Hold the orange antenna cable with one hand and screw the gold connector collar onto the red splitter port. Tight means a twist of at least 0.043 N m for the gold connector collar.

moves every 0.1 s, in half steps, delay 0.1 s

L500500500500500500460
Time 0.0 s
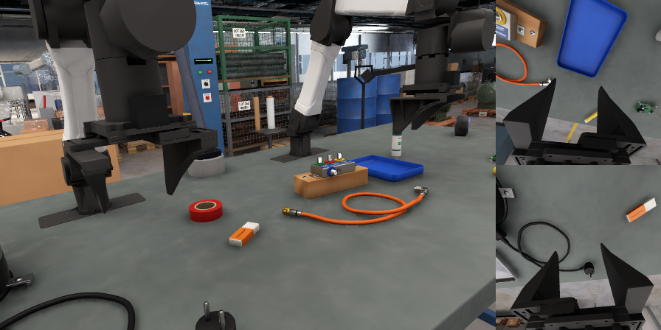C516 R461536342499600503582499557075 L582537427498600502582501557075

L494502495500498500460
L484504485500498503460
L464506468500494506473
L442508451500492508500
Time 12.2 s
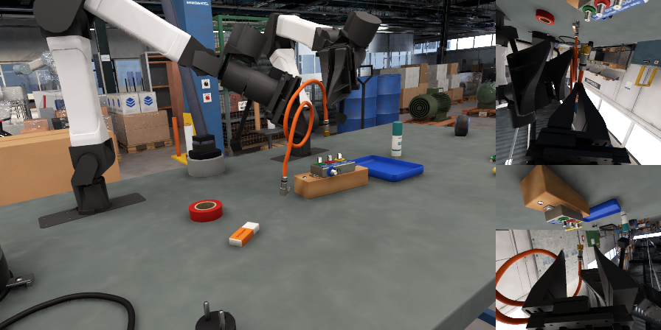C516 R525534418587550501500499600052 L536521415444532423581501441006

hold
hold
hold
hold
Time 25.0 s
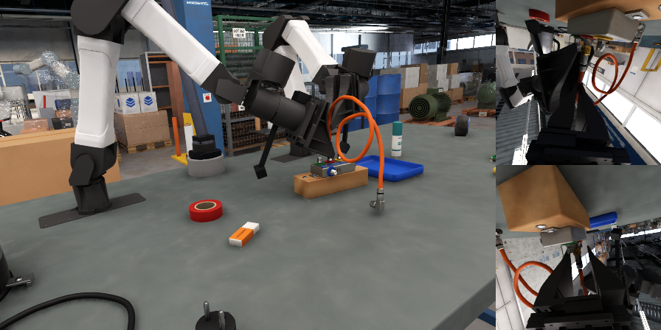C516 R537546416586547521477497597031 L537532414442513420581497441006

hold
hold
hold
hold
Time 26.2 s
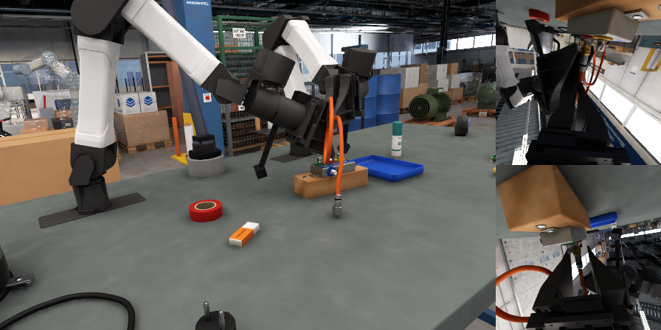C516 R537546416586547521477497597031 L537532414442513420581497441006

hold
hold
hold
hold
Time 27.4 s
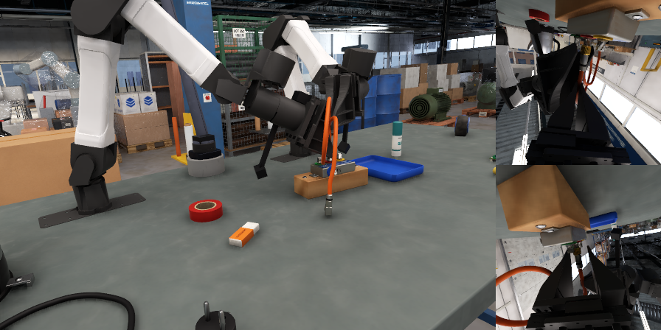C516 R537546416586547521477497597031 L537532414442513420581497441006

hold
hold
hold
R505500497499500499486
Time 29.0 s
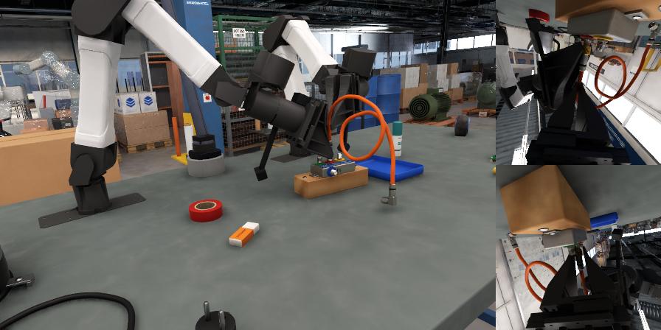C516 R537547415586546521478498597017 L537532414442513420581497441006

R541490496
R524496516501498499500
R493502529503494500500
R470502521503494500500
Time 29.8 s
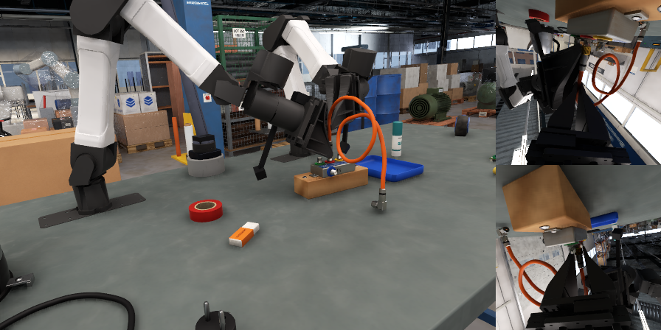C516 R537546414586546521478498597017 L537532414442513419581497441006

R543494491
R526498510501498499500
R496502526504494501500
R473502518
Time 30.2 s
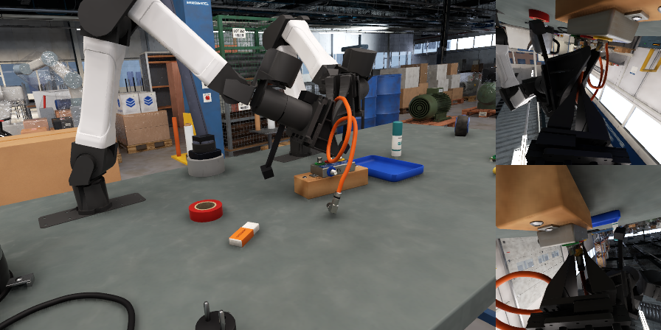C516 R540546416586546522476497597017 L537532414442513419581497441006

R461500508
R479494487497502500500
R508490473494506497500
R530492481
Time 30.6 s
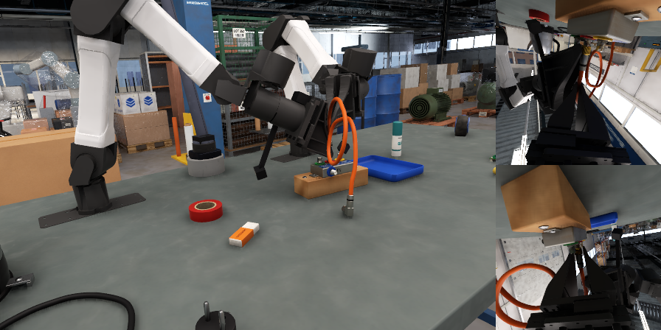C516 R537546415586546521477498597017 L537532414442513419581497441006

R541496494
R525500511501498499500
R494504524504496501500
R475504516
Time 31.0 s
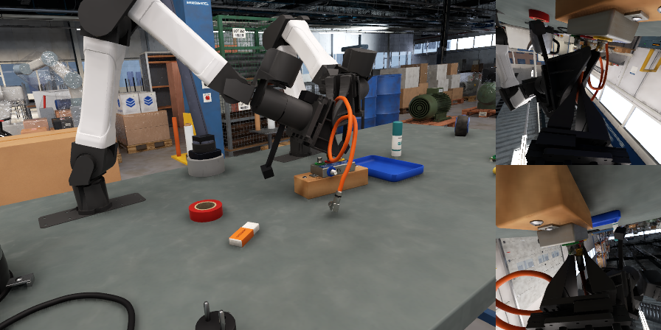C516 R541546416586546522476497597017 L537532414442513419581497441006

R466502505500498500500
R472498502
R482498505500498500500
hold
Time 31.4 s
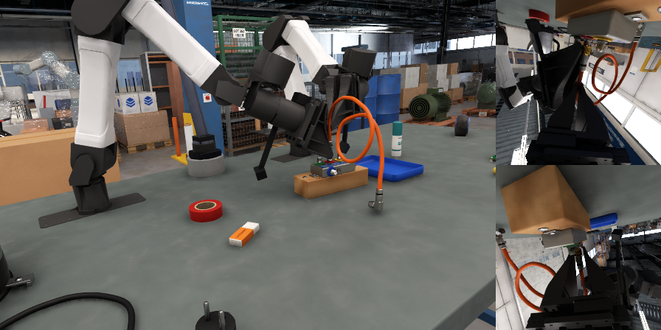C516 R537546416586546522477498597017 L537532414442513419581497441006

hold
hold
hold
hold
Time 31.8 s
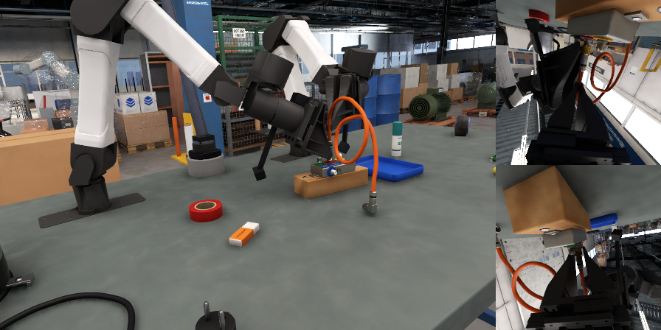C516 R536547416586546522477498597017 L537532414442513419581497441006

hold
hold
hold
hold
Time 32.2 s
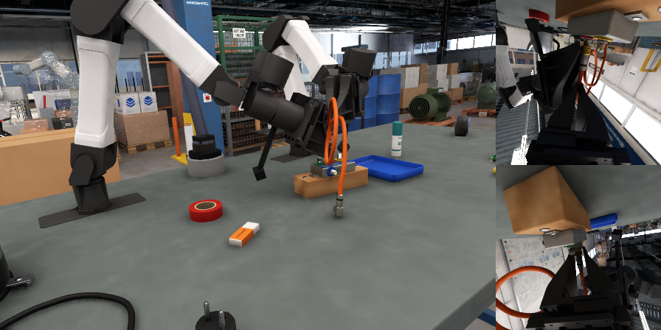C516 R536547416586546522477498597017 L537532414442513419581497441006

hold
hold
hold
hold
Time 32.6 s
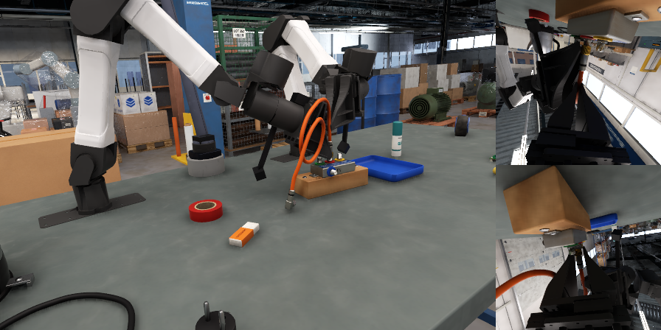C516 R536547416586546522477498597017 L537532414442513419581497441006

hold
hold
hold
hold
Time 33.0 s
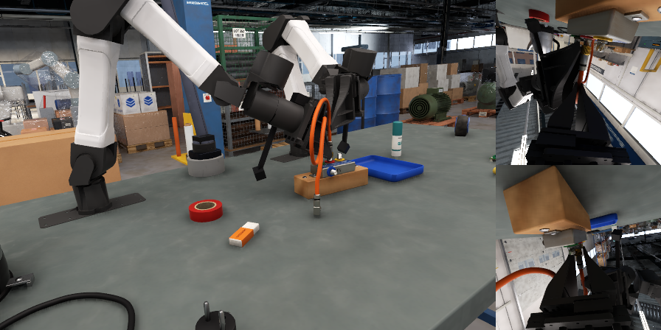C516 R536547416586546522477498597017 L537532414442513419581497441006

hold
hold
hold
hold
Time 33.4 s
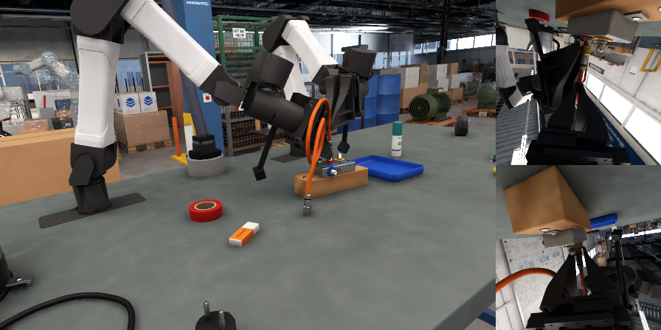C516 R536547416586546522477498597017 L537532414442513419581497441006

hold
hold
hold
hold
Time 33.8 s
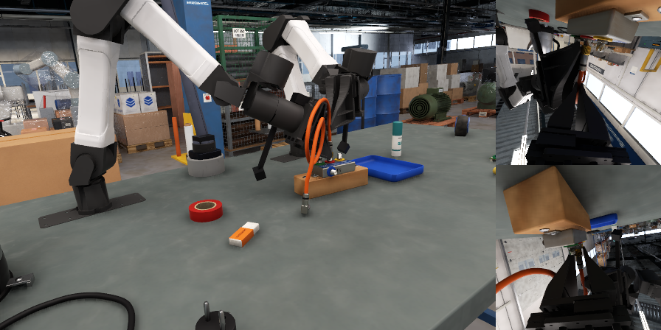C516 R536547416586546522477498597017 L537532414442513419581497441006

hold
hold
hold
hold
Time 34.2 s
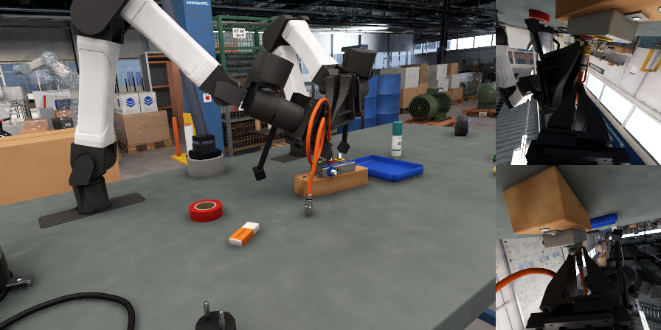C516 R536547416586546522477498597017 L537532414442513419581497441006

hold
hold
hold
hold
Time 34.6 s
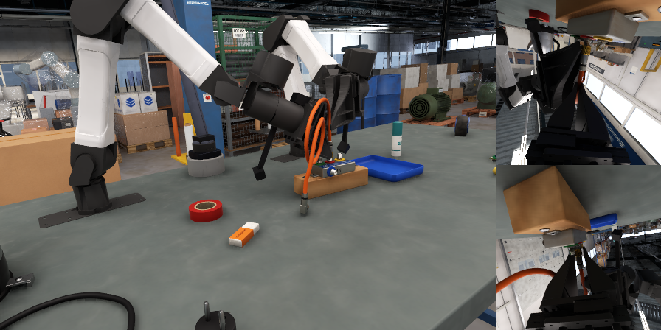C516 R536547416586546522477498597017 L537532414442513419581497441006

hold
hold
hold
hold
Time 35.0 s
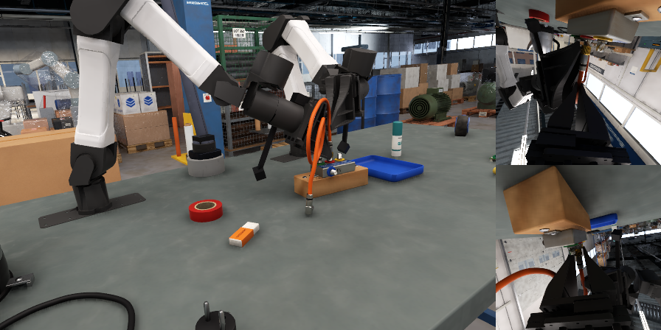C516 R536547416586546522477498597017 L537532414442513419581497441006

hold
hold
hold
hold
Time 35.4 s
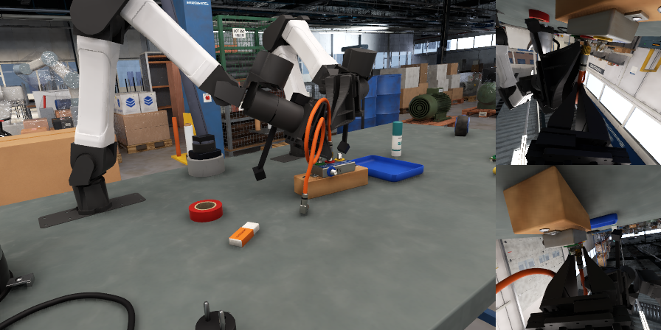C516 R536547416586546522477498597017 L537532414442513419581497441006

hold
hold
hold
R504490490499502499500
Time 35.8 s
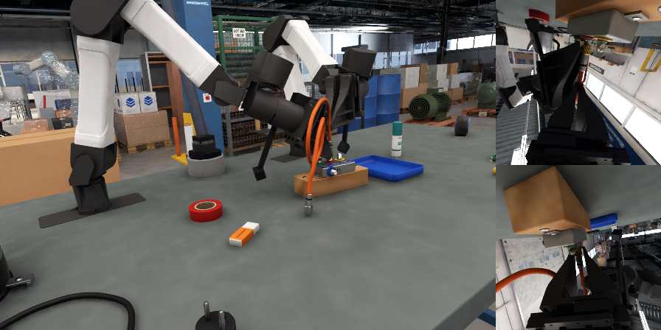C516 R536547416586546522477498597017 L537532414442513419581497441006

R514484478497506497500
R530484484
R542488495
R525494514503496497500
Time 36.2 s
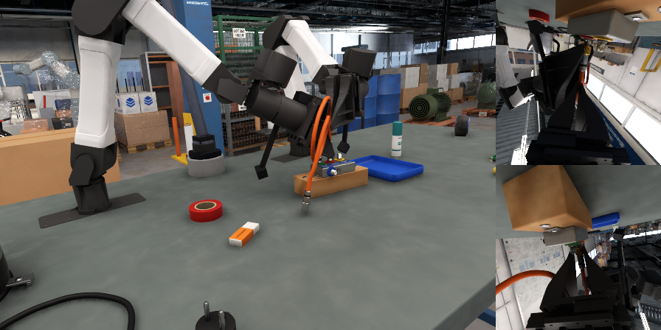C516 R538546415586547520478498598017 L537532414442513419581497441006

R496500529504492498500
R473502521
R461500511
R478494491500502500500
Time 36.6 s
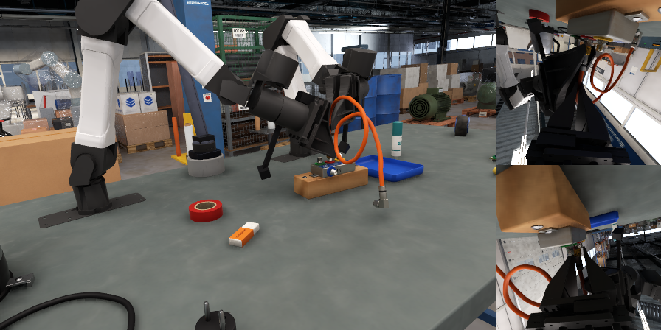C516 R538546416586546522477498597017 L537532414442513420581497441006

R509488478497504497500
R532486483497504497500
R542490495499502499500
R524500516503498500500
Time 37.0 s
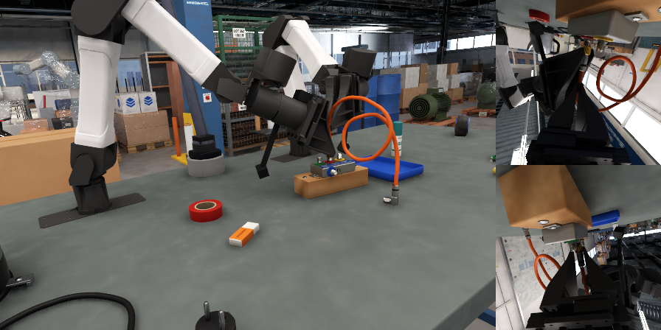C516 R539545415586546520478498597017 L537532414442513420581497441006

R496504529504494501500
R474504523504494501500
R462504509501496501500
R475500491500500500500
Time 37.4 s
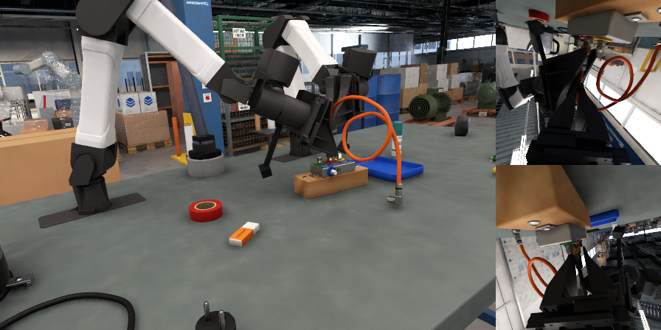C516 R539545416586546522477497597017 L537532414442513419581497442006

R504496477496504499500
R529494483497504497500
R539496495499502499500
R524500516501498501500
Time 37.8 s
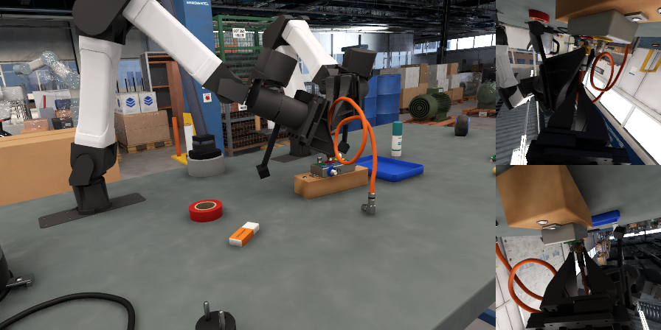C516 R539546415586546521478498597017 L537532414442513419581497442006

R495504530504494501500
R473504521504494501500
R461504508501496501500
R475500489499500501500
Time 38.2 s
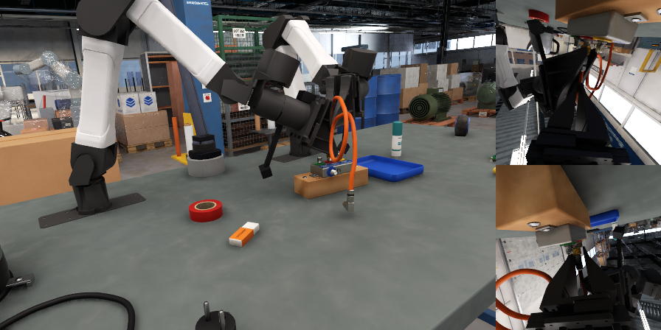C516 R539546416586546522477497597017 L537532414442513419581498442006

R500496473496504499500
R524496482497504497500
R537496495
R523500513501498501500
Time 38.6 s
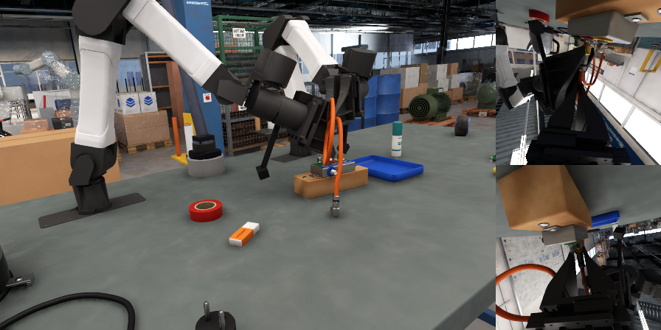C516 R539546415586546521477498597017 L537532414442513419581498442006

R496502526503494503500
R473504518503494503500
R462502509
R479500503500496506500
